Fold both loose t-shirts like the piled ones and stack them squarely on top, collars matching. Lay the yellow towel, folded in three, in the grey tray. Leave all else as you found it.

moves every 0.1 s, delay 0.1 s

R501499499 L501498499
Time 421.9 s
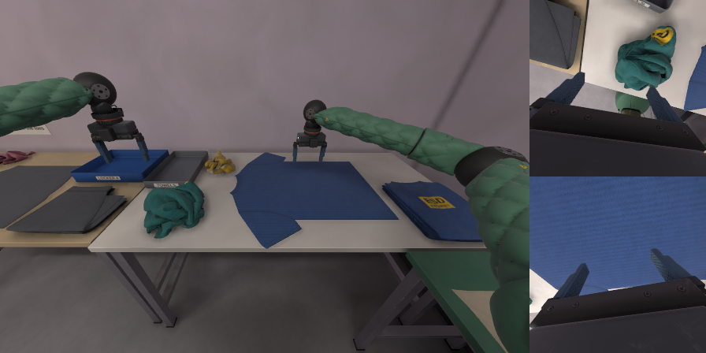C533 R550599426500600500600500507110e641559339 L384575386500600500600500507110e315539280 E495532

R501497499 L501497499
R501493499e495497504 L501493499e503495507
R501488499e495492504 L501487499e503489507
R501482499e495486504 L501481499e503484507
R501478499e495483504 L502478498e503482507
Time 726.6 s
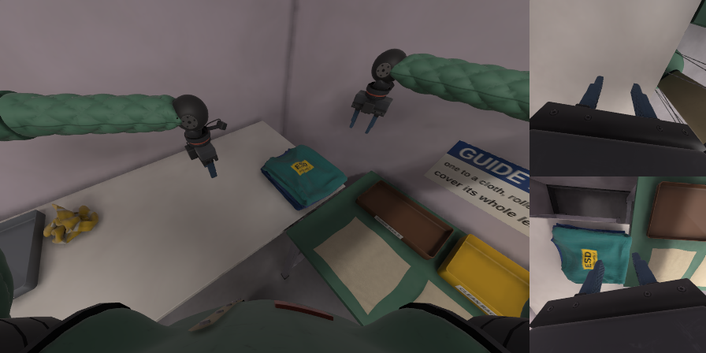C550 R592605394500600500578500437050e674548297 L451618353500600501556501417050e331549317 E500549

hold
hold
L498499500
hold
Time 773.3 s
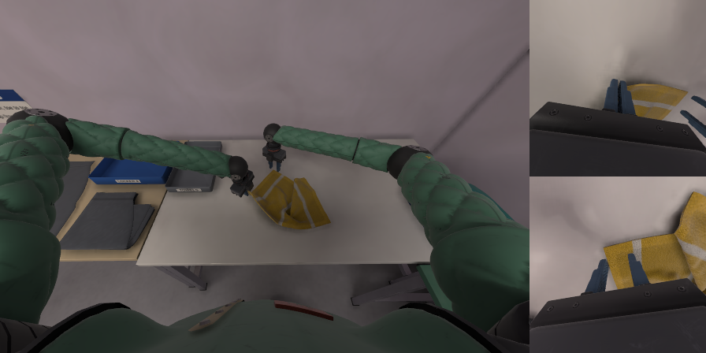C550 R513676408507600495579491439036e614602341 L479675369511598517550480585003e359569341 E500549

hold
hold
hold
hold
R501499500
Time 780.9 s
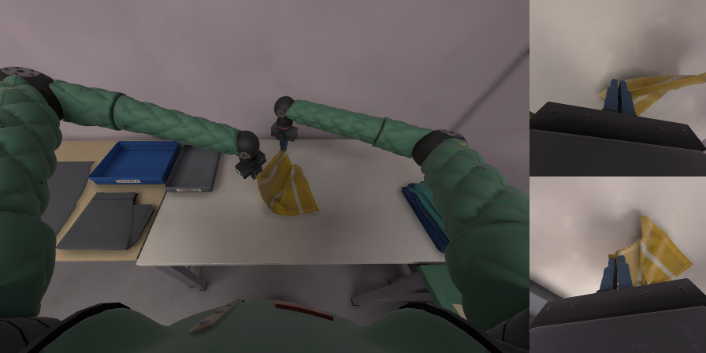C550 R523643415505600504588497453004e625585341 L490643370507597523576480562003e368546347 E500549

R504470509502495501500 L514470501503507504500e517480508
R504470509502495501500 L514470500503507504500e515482507
R503469509503495500500 L513470501503507504500e515480506
R503469509503495500500 L513470501502508504500
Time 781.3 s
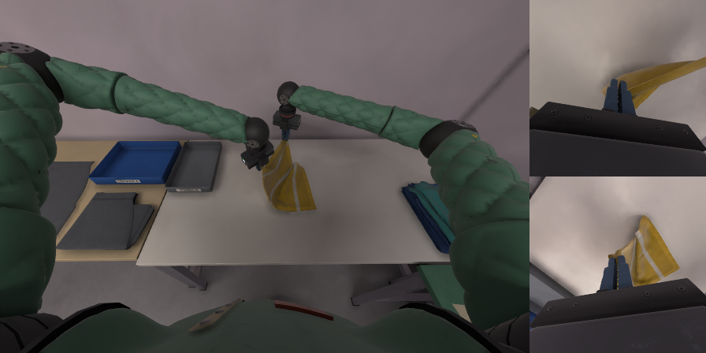C550 R525629419504600508592500461004e627579342 L496630371504596528584482552003e374537350 E500549

R503469509503495500500 L513469501502508504500
R504469509503495500500 L513469500503508504500
R503470509503495500500 L513470500503507504500
R503470509502495501500 L513470501503507504500e516480503
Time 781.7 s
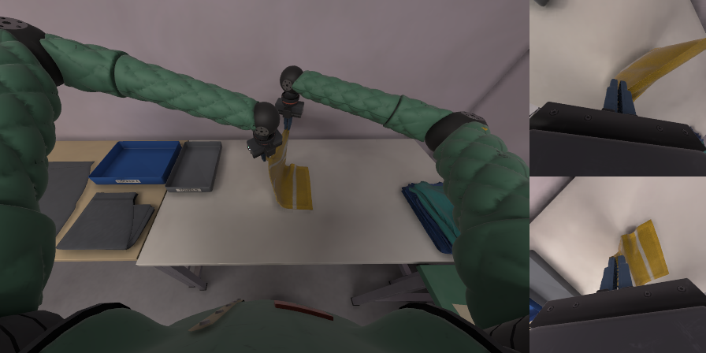C550 R526619422502599511594501467004e627573342 L501619372502595531589484543004e380528351 E500549

R502472509502496501500 L513472501502507504500
R501481505502498500500 L508482499501505502500
R500491502
L498498498500500500490
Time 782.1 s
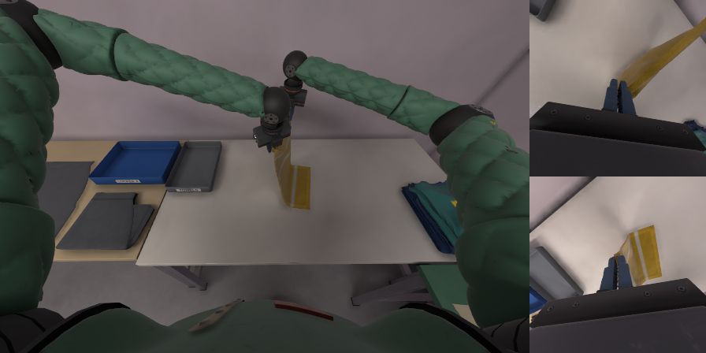C550 R527611425501599512596503470004e627570343 L505611373501594533592486536004e384521351 E500549

hold
hold
L499500497499501500500
hold
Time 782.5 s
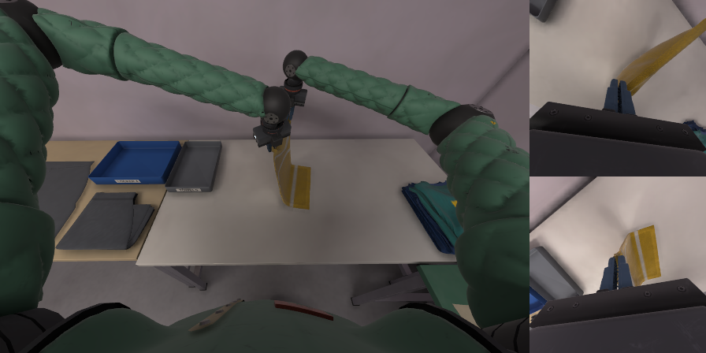C550 R527611425501599512596503470004e627570343 L505611373501594533592486536003e384521351 E500549

hold
hold
hold
R500488505502497500500e494495504 L503487499500503501500
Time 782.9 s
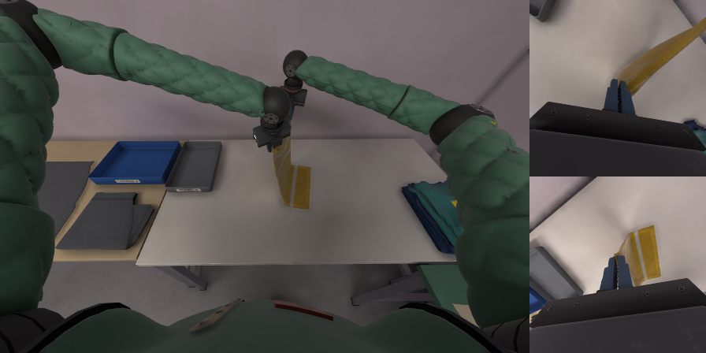C550 R527611425501599512596503470004e627570343 L505611373501594533592486536003e384521351 E500549

R501476509504495500500e495489504 L508475500501506503500
R500468509504495500500e494485505 L510468500501507503500
R499468507503496499500 L509469499501506503500
R497467508503496499500 L508468500502506503500
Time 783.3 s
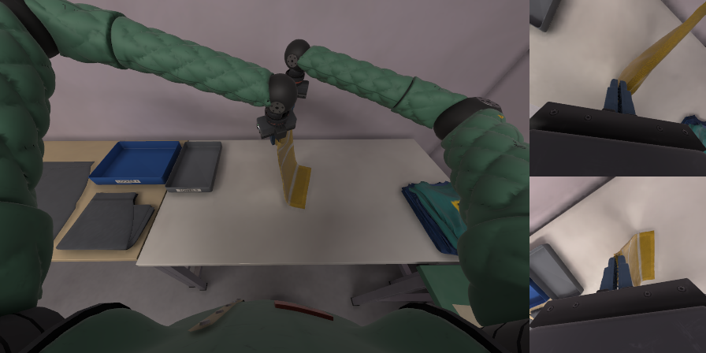C550 R527600428500599516597503477004e627563343 L509600374500593536595489529003e387514350 E500549

R496467508503496499500 L507467501502506503500
R496468508503496499500 L507468501501506503500e507485498
R496467508503496498500 L507467500501506502500e507485497
R496467508503496498500 L508467500502507502500e506487497
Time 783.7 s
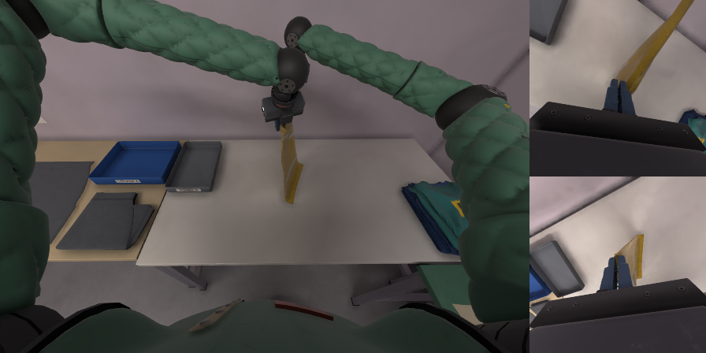C550 R526586431501598518599502484004e624557345 L513586376500592540598492520003e390506348 E500549

R496467508503496499500 L508467500502507502500e506489497
R496467508503496499500 L508467499501506503500e507489498
R496467508504496499500 L508466499501506503500e507489498
R496467508504496499495 L508467500502507502500e506489497
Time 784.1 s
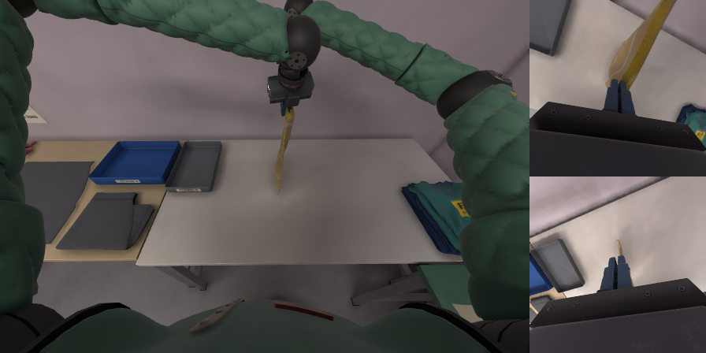C550 R525573434501598521600502490003e621550347 L517572377500591542599495511002e393499346 E500549

R495467506503496499500 L508466503503506502500
R495468504502496499500 L507468503503505502500
R496478502 L504478502502503502500
L501492500
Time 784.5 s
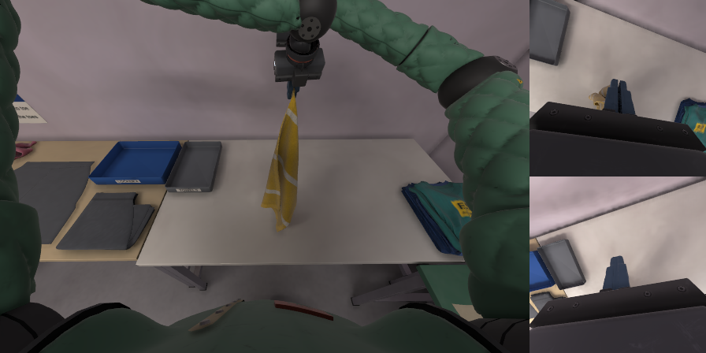C550 R524562436500597523600501495000e619544348 L519562378500589545600497505002e395493344 E500549

L500498499500501500500
hold
hold
hold
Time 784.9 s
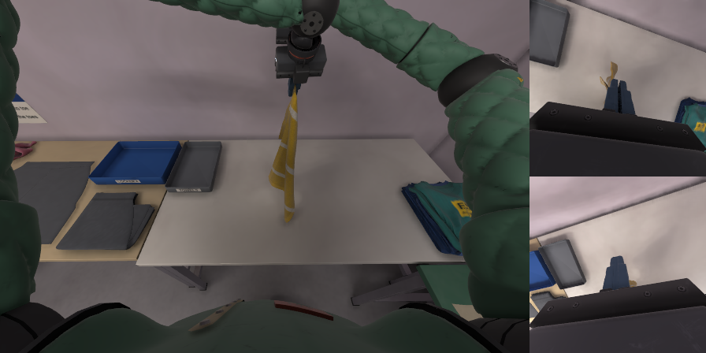C550 R524563436501597523600501494000e619544348 L519562378500589545600498505002e395493344 E500549

hold
hold
hold
hold
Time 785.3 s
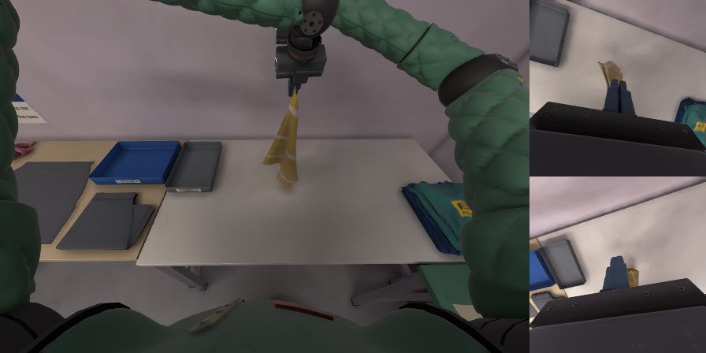C550 R524562436501597523600501494000e619544348 L519562378500589545600498505002e395493344 E500549

hold
hold
hold
hold
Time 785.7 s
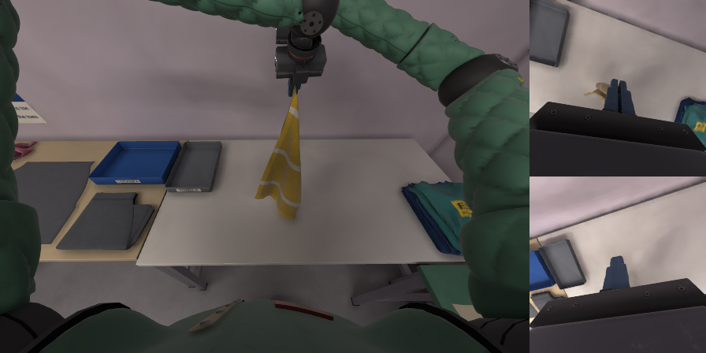C550 R524563436501597523600501494000e619544348 L519562378500589545600498505002e395493344 E500549

hold
hold
hold
hold
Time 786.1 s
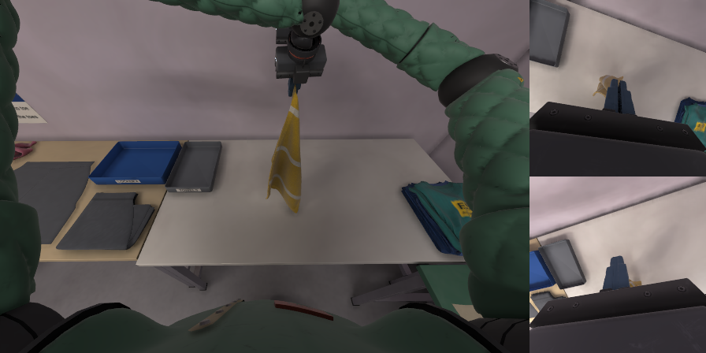C550 R524562436501597523600501494000e619544348 L519562378500589545600498505002e395493344 E500549

hold
hold
hold
hold
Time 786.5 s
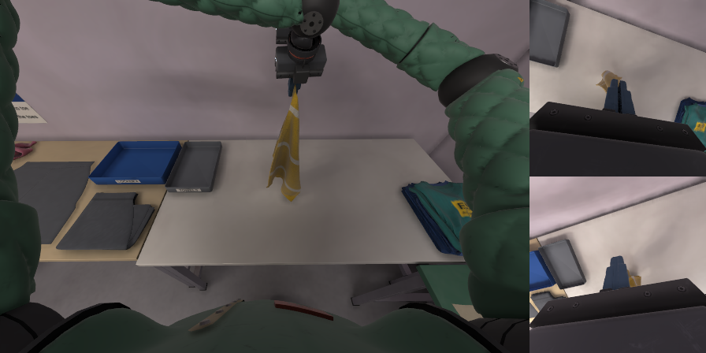C550 R524563436501597523600501494000e619544348 L519562378500589545600498505002e395493344 E500549

hold
hold
hold
hold
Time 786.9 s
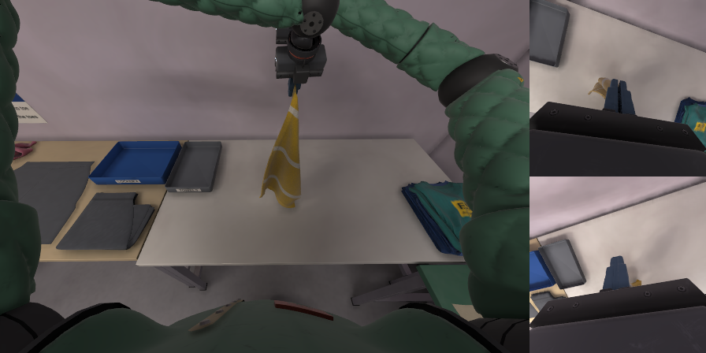C550 R524562436501597523600501494000e619544348 L519562378500589545600498505002e395493344 E500549

hold
hold
hold
hold
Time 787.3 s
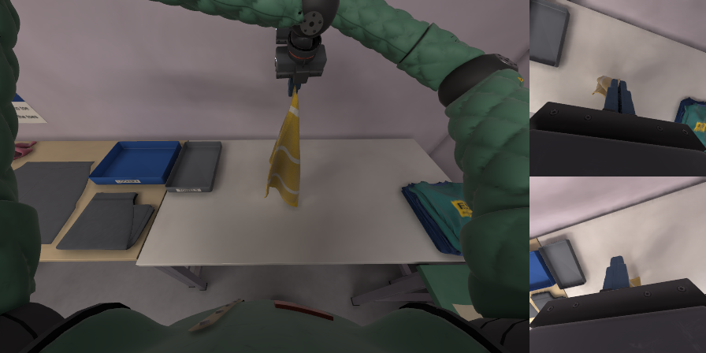C550 R524562436501597523600501494000e619544348 L519562378500589545600498505002e395493344 E500549

hold
hold
hold
hold
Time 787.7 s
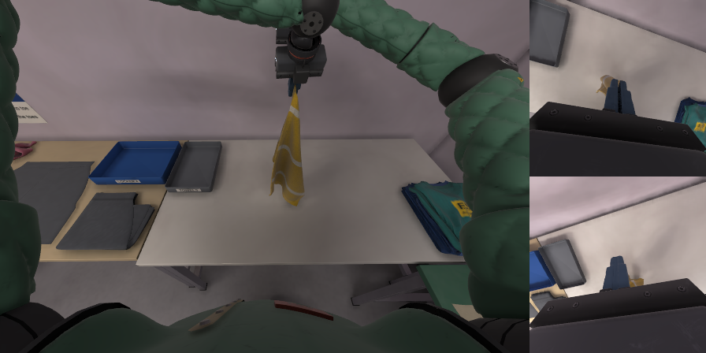C550 R524562436501597523600501494000e619544348 L519562378500589545600498505002e395493344 E500549

hold
hold
hold
hold
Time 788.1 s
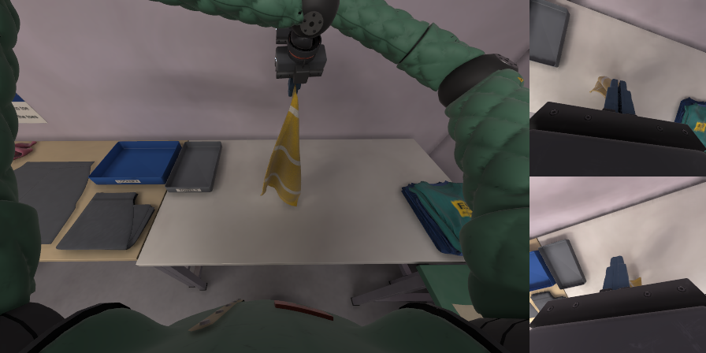C550 R524562436501597523600501494000e619544348 L519562378500589545600498505002e395493344 E500549

hold
hold
hold
hold
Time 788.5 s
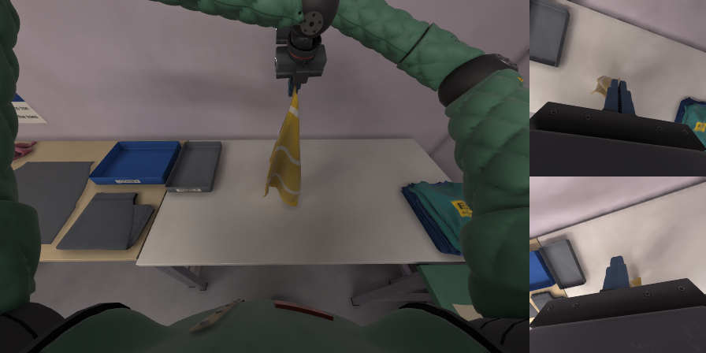C550 R524562436501597523600501494000e619544348 L519562378500589545600498505002e395493344 E500549

hold
hold
hold
hold
